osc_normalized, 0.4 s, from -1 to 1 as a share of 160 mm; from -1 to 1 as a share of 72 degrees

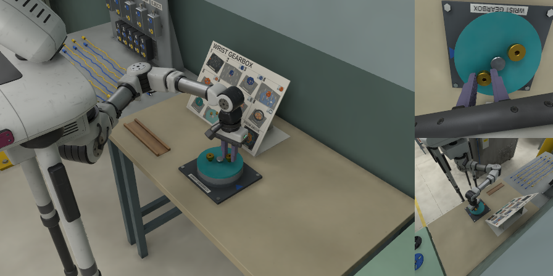R 659 -168 87, -1 -1 -100, -26 97 0, 24. Base. Camera -62 -958 998, 49 62 -62, 77 -63 -2

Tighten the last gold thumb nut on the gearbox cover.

[0.002, 0.005, -0.001, -0.002, 0.001, -0.661, 1.00, 0.000, 0.000, 0.000]
